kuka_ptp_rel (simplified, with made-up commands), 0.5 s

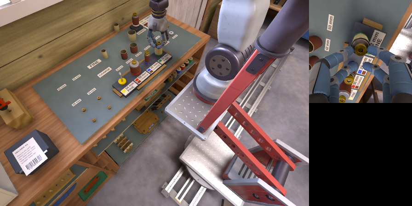R joints 6 13 137 0 30 154, 638 -34 936, 0 0 -100, -94 -34 0, 26, tips 18 -21 147, 18 21 147, -18 11 144, -18 -12 144. Torso joints 408. Base. Camera 228 465 1444, 32 -38 -87, -75 -66 1

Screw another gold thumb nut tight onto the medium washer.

PTP_REL {A1 2.39, A2 -0.83, A3 1.34, A4 -0.22, A5 -0.52, A6 -61.19}
GRIP(28.5)
SET_thumb({thumb_x 0.0, thumb_y 1.7, thumb_z 0.0})
SET_index({index_x 0.0, index_y -0.9, index_z -1.0})
SET_middle({middle_x 0.0, middle_y 4.5, middle_z 1.8})
SET_ring({ring_x 0.0, ring_y -3.4, ring_z 2.1})
